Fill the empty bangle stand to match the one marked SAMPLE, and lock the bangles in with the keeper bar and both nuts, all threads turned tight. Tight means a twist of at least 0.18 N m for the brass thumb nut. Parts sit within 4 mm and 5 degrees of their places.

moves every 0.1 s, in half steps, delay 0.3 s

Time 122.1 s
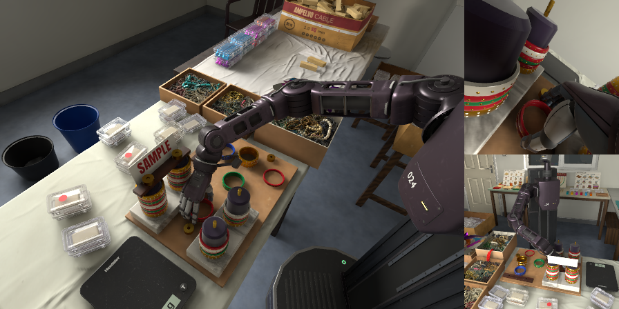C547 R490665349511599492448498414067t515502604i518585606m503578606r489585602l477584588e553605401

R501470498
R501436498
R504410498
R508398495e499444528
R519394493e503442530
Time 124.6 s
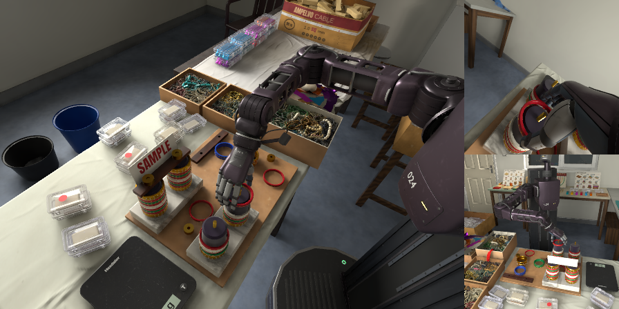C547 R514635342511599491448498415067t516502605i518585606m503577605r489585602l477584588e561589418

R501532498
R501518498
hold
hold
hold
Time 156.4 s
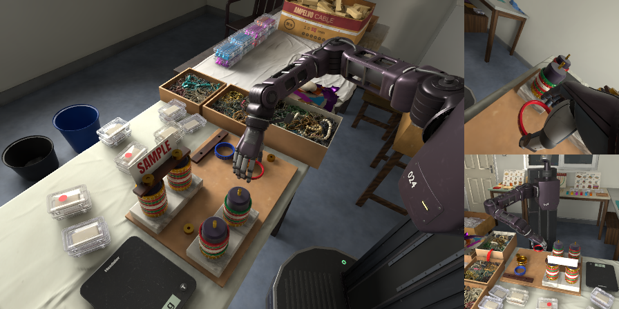C547 R525642371511599493456498410068t517501604i518585606m503578606r489585602l477584587e581588432

R468450415
R470472411
R471490417
R477504434
R486510454e470500472
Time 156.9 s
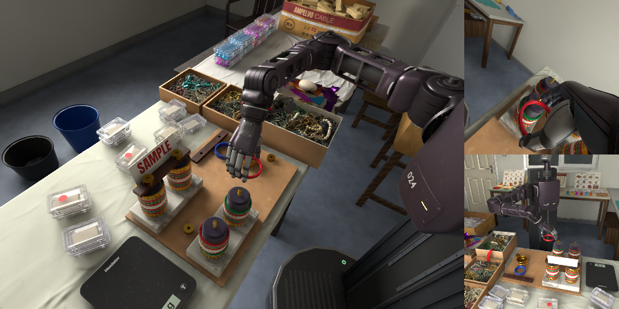C547 R518624354512599493456499410068t517501604i518585606m503578606r489585602l477584587e570582427

R495508478
R500502493499502502500
hold
hold
R502520497
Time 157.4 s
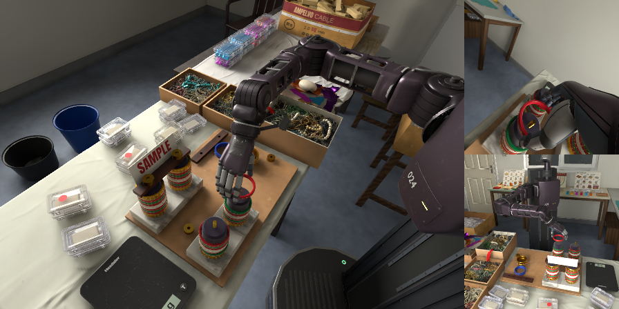C547 R514625342512599492456499410068t517501604i518585606m503578606r489585602l477584587e559582418

R501538498500498500500
R501538498
R501530498
R503526499
R501524498
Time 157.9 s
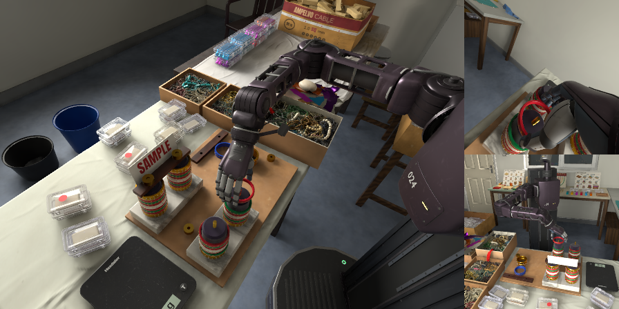C547 R514629342512599492456498410068t517501604i518585606m503578606r489585602l477584587e560584418

R501530498
R500534496
R502522497
hold
R501500498
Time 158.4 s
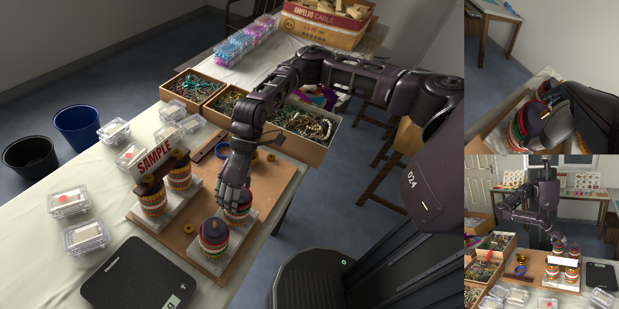C547 R514638342512599492456498410068t517501604i518585606m503578606r489585602l477584587e560588417

hold
Rt498502500m500499500
Rt499501500
Rt500499500i500501500m500501500r500501500l500501500
Rt501497500i500503499m500502500r500504500l500503499
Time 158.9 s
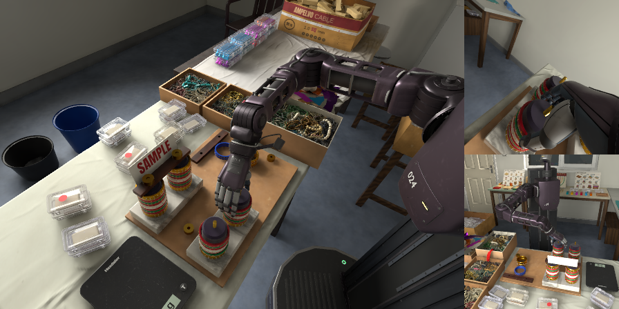C547 R514640342512599492456498410068t517501604i518585606m503578606r489585602l477584587e560590417

Rt501495500i500503499m500504500r500504500l500504498
Rt498493500m500505500l500504497
Rt497496500i500501500r500498500l500501500
R501494498t497499500i500498500m501501500r500496500l500498501
R503468499t498501500
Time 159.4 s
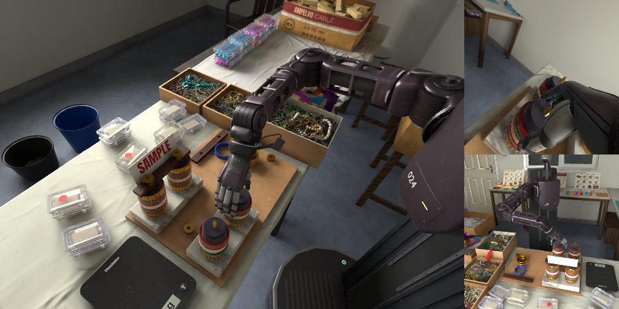C547 R514640342512599492456498410076t517496604i518586605m503582606r489589602l477588586e560590417

R504438505i500499500l500498501e504464512
R508420526
R512424549500498500500t499500500l500498501
R517460576500496500500
R521502592501496498500
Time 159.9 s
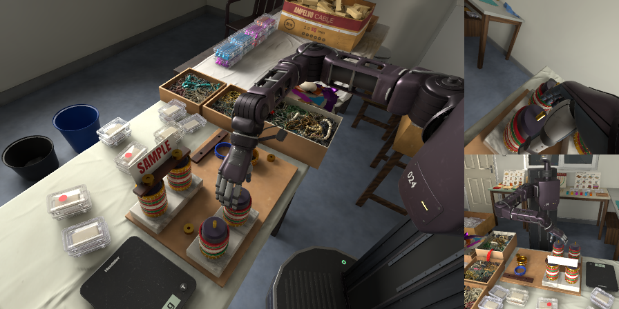C547 R514634342512599492456498410078t514494604i518584605m504585606r489585602l477586587e560586418

R521534600501496498500
R520548597500496500500
R521554592500496500500
R521558592503496499500
R520558590503496499500e542506519
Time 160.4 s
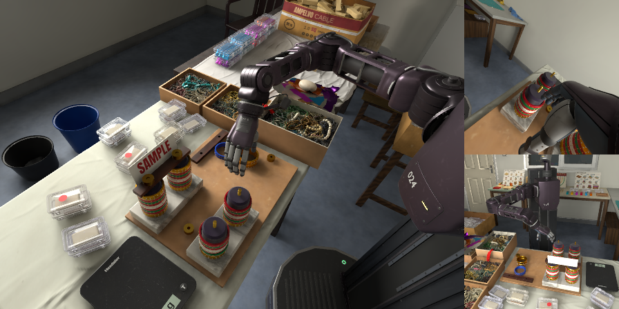C547 R518629365512599492459498409078t513494604i518585605m504584606r489585602l477584588e573584428

R519558587501496498500
R518558586500496500500
R516556578502496501500
R513546555
R508536533
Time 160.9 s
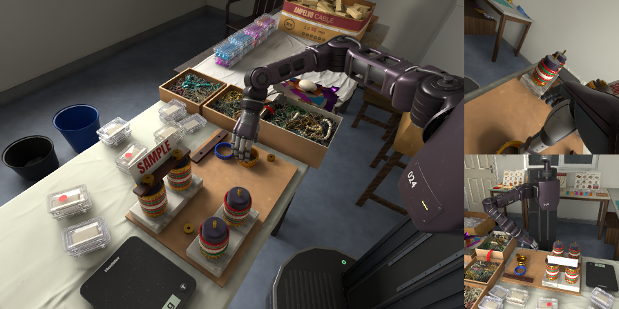C547 R524644390513599493462498407078t513494604i518585605m504584606r489585602l477584588e585587434

R503520514
hold
R501500498
R501498498
R501502498500498500500
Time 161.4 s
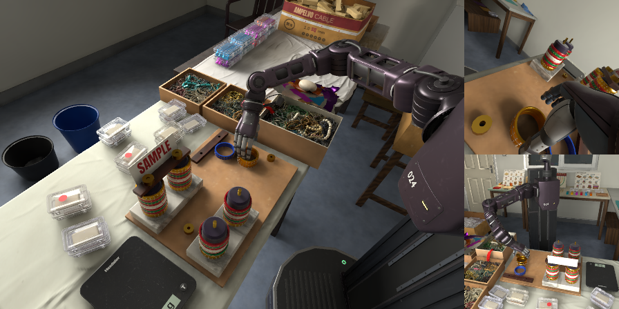C547 R526654401512599493463498407078t513494604i518585605m504584606r489585602l477584588e588590435

R499516497
R499532497
R499536497
R500528496
R501516498
R501504498
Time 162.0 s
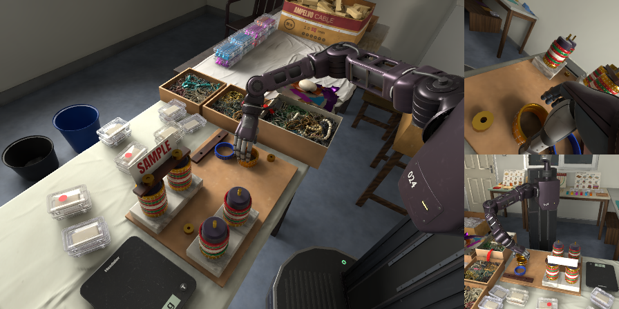C547 R526659401512599493464498407078t513494604i518585605m504584606r489585602l477584588e587592434

hold
hold
Rt501507500m500494499l500501500
Rt501510500m500492499
Rm500494500
Rt501505500m500494501
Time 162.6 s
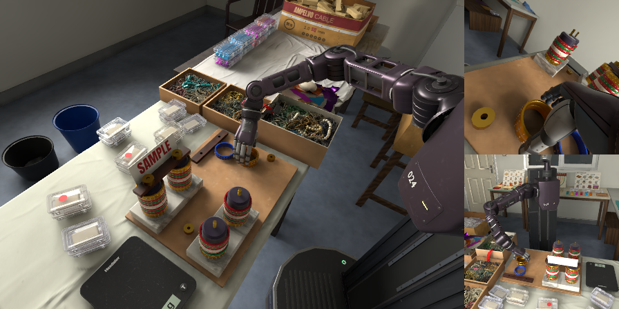C547 R526661400512599493464498407078t513494604i518585605m504584606r489585602l477584588e587594433

Rt501507500m499491501
Rt501509500m499488500
Rt501511500m500487499
Rt500513500m501485498
Rt499514500
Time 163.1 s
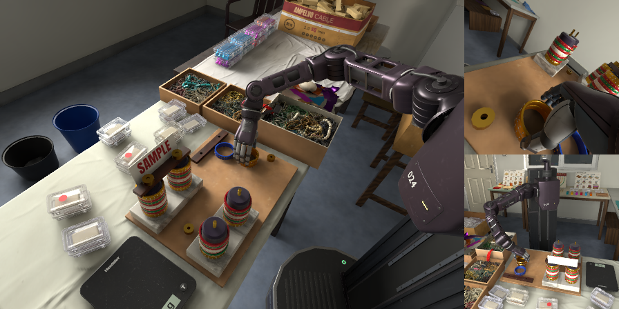C547 R526661400512599493464498407068t515501604i518585605m503579606r489585602l477585587e587594433

hold
hold
R498472492
R495444481
R488428458e495472504
R480426436e482470498
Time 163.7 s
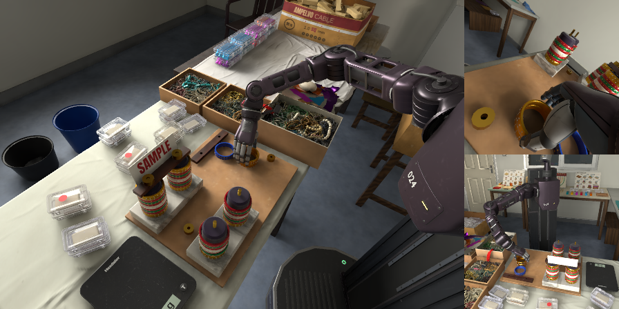C547 R526661400512599493464498407067t516501604i518585605m502578605r489585602l477585587e587594433

R476428424e472480492
R476432420e463484487
R476434417
R476436417
R475438414
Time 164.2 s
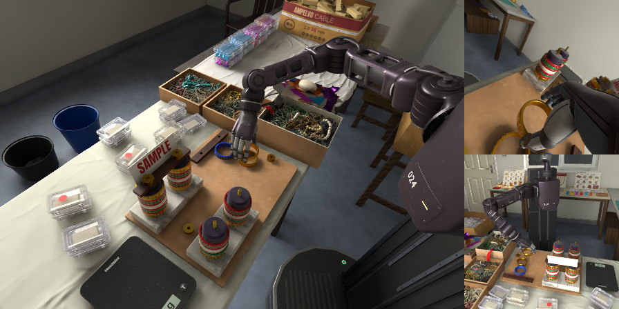C547 R522645389512599494464498407067t516501604i518585605m502578605r489585602l477585587e584588433

R474442412
R472452408
R471462405
R470474400e436486447
R469484397e436488440
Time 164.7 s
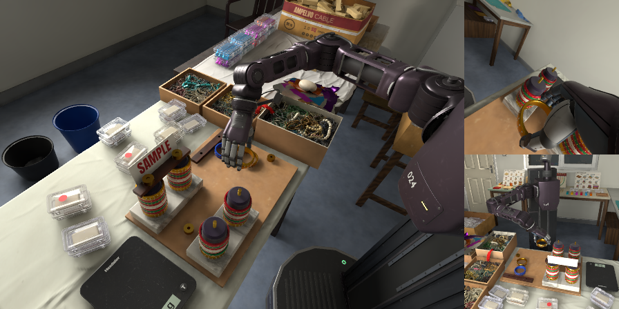C547 R516630369512599494464499407067t516501604i518585605m502578605r489585602l477585587e571584427

R471494398e439496435
R471500398e442498430
R472504403
R474504412
R481508432
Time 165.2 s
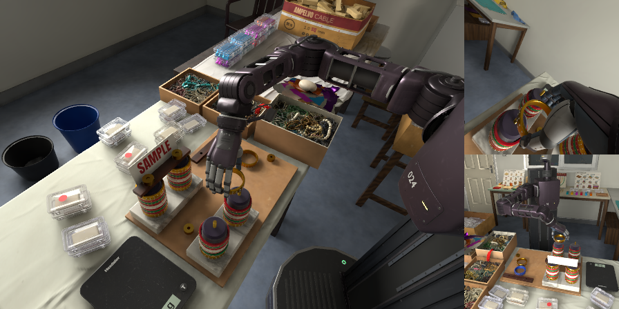C547 R507622341513599494464499407067t516501604i518585605m502578605r489585602l477585587e554581412

R488510455
R496506476
hold
hold
hold
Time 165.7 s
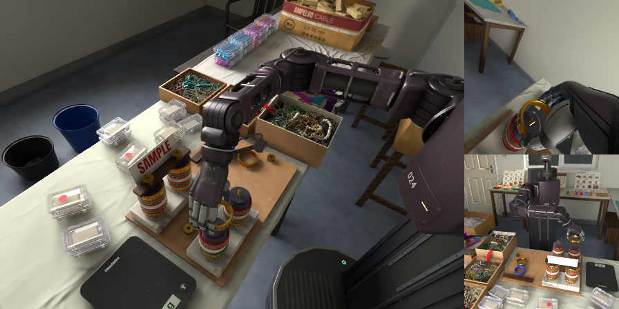C547 R500624322513599494464499407067t516501604i518585605m502578605r489585602l477585587e544582397

hold
R501518498
R501534498
R500538500
R501530498
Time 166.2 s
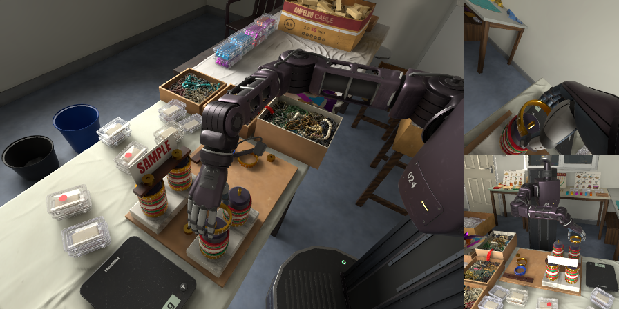C547 R500625320512599493464498407067t516501604i518585605m502578605r489585602l477585587e544582396

R502526497
R502522497
R501520498e499506497
R501518498e498502496
hold
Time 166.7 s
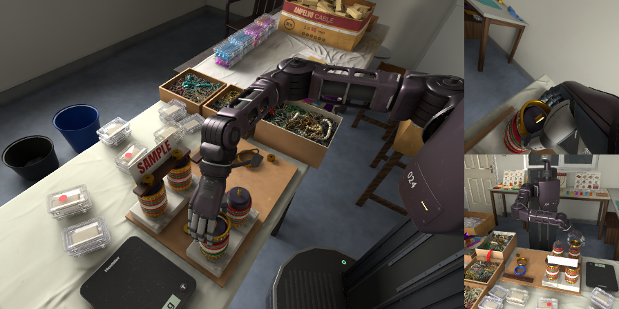C547 R500634320512599493464498407067t516501604i518585605m502578605r489585602l477585587e544587395

R502502497
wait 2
Rt498501500m500499500
Rt499500500m500499500
Rt500498500i500502500m500502500r500502500l500502499
Rt501496500i500504499m500503500r500504500l500503498
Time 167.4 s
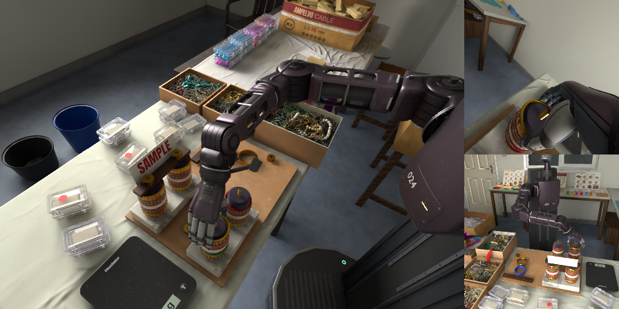C547 R500637320512599493464498407067t516501604i518585605m502578605r489585602l477585587e544588395

Rt500491500i500504499m500506500r500504500
Rt498494500i500499500m501504500r500501500l500501500
R503494499t497498500i500497501r500497500l500499501
R504470505
R508444514
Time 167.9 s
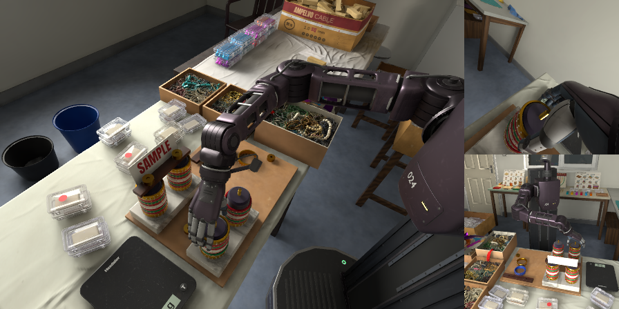C547 R500637320512599493464498407077t516495604i518588605m502583606r489589602l477586587e544588395

R516436543t499501500i500499500
R524444571
R532464593
R534488601e557490579
R536512602
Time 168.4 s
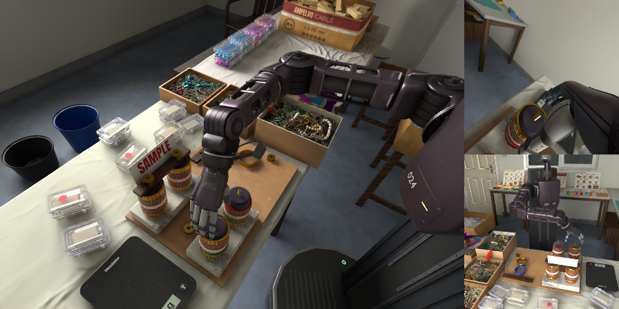C547 R501629323512599493464498407079t513494604i518585606m503584606r489586602l477584588e546584400

R534526598
R533536595
R533542595
R533546595
R533546595
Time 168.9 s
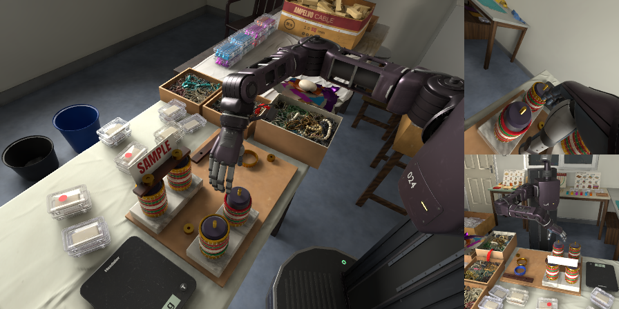C547 R509626350512599493464498407078t513494604i518585605m503584606r489586602l477584588e560583419

R531544592e561506535
R531544592e555502529
R531546592e551504524
R532550590e547508519
R526556579e535512512
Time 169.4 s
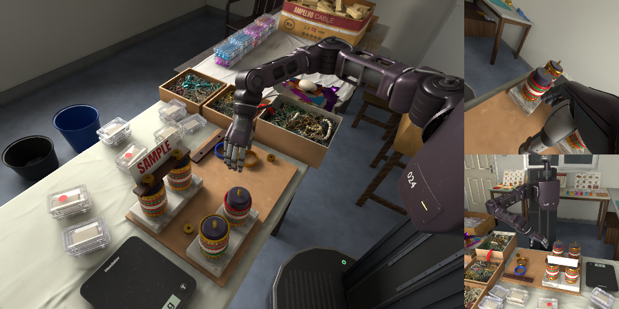C547 R518637376512599493464498407078t513494604i518585605m503584606r489586602l477584588e577587430

R521562565e520514505
R514558539
R507544519
R502524504
R501508498
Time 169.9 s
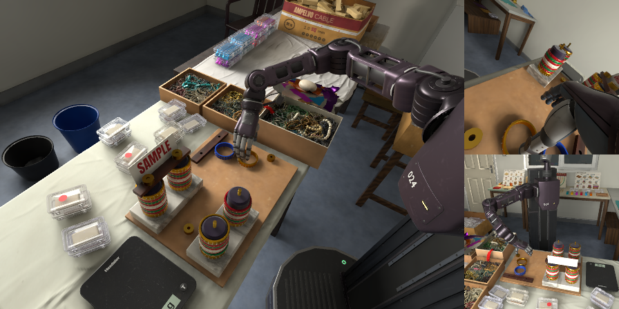C547 R525652398512599493464498407078t513494604i518585605m503584606r489586602l477584588e587589434

hold
hold
R501516498
R500534500500502500500
R501536498
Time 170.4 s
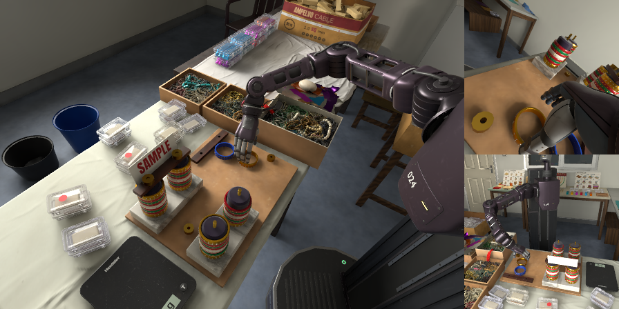C547 R526658400512599493464498407078t513494604i518585605m503584606r489586602l477584588e587591434

R501528498
R501516498
hold
hold
hold
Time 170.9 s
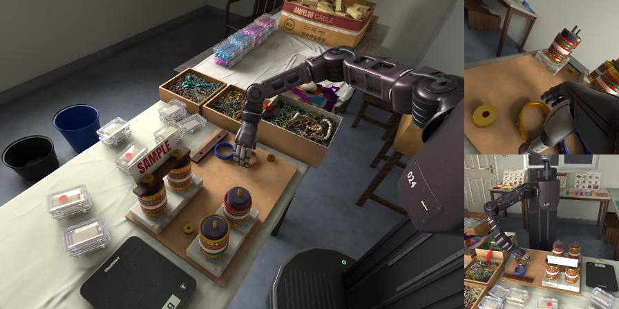C547 R526665400512599493463498407078t513494604i518585605m503584606r489586602l477584588e586595433

Rt501509500m500492500
hold
hold
Rt501505500m500495500
Rt501508500m500492499
Rt501510500m500489498
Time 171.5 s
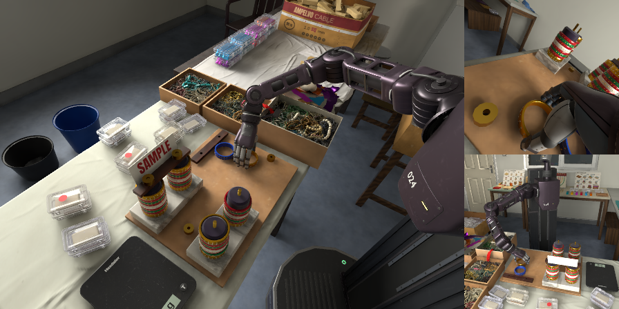C547 R526666401512599493463498407070t514500604i518585605m503580606r489586602l477584588e586595433

Rt500511500m501487498
Rt500513501m501485498
Rt499514501m501483498
hold
hold
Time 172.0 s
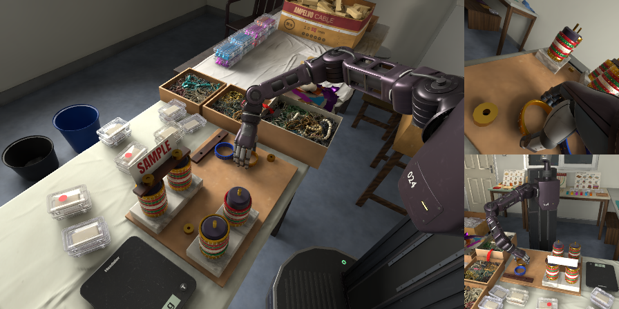C547 R526666401512599493463498407068t516501604i518585605m503578605r489586602l477584588e586595433

hold
R499470490
R496442479
R493426458
R489426437
R484426422
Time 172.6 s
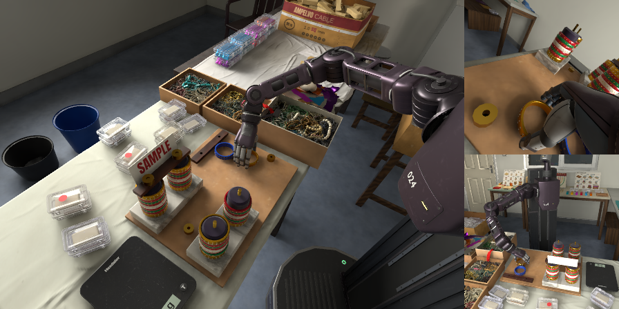C547 R526664400512599493463498407068t516500605i518585605m503577605r489586602l477584588e586594433

R485430418e472478492
R486430416e465478488
R486432416e463482484
R486434416e458480481
R484436415
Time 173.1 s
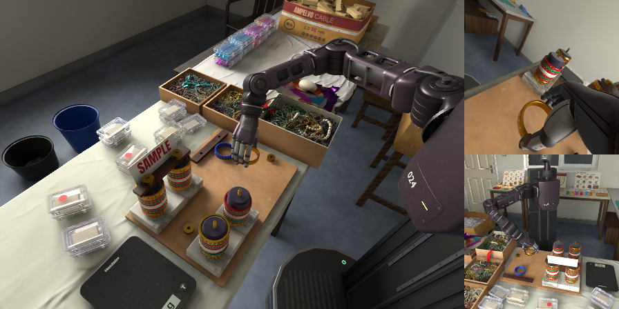C547 R523645384512599494463498407068t516500605i518585605m503577605r489586602l477584588e583588433

R483440412
R483446410
R485464406500498500500
R486484412
R488502432
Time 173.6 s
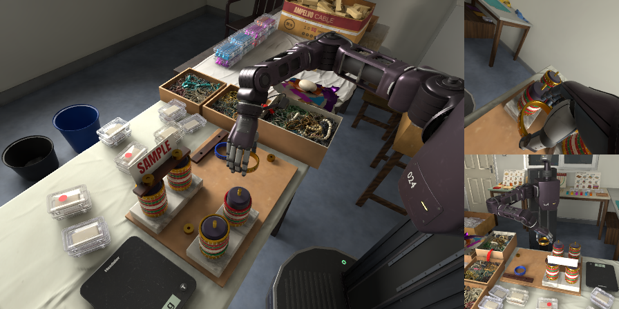C547 R519629365512599494463498407068t516500605i518585605m503577605r489586602l477584588e571583427

R493510454
R499508476
hold
hold
hold
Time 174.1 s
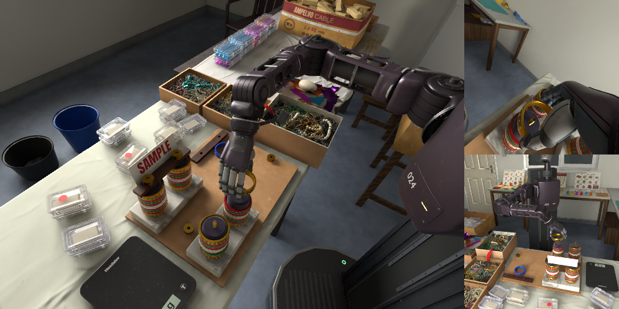C547 R514624343513599494464499407068t516500605i518585605m503577605r489586602l477584588e559582417

R501516498
R501534498e503510502
R501538498
R501532498
R501526498
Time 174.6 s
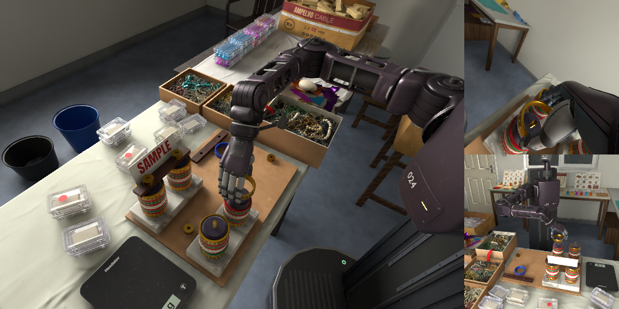C547 R514627342513599494464498407068t516500605i518585605m503577605r489586602l477584588e559583417

R501522498
R502520497
R502518497
R502510497
hold
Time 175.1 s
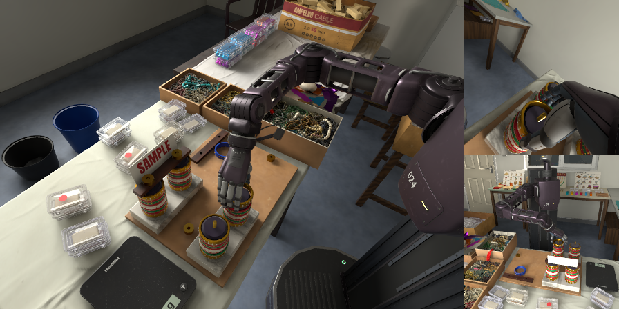C547 R514635342512599494464498407068t516500605i518585605m503577605r489586602l477584588e559587416

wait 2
Rt499502500m500500501
Rt499500500m500499500
Rt500498500i500502500m500502500r500502500l500502499
R501496498t500496500i500504499m500503499r500504500l500503498
R501482498i500501500m500503500r500501500l500501499
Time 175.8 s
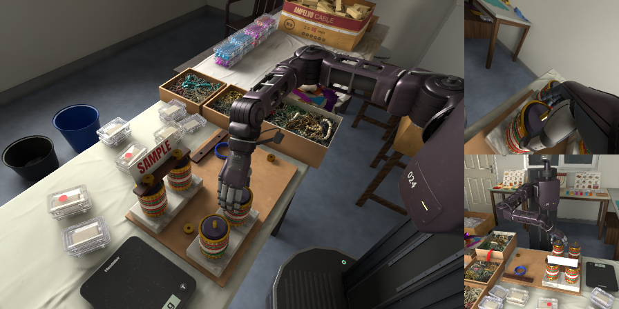C547 R514637342512599494464498407068t516500605i518585605m503578605r489586602l477584588e559588416

R501466498t500497500i500497500m500505500r500497500
R501462498t498498500i500497501
R502470497l499502499
R501482498t498500500l499502499
R501494498
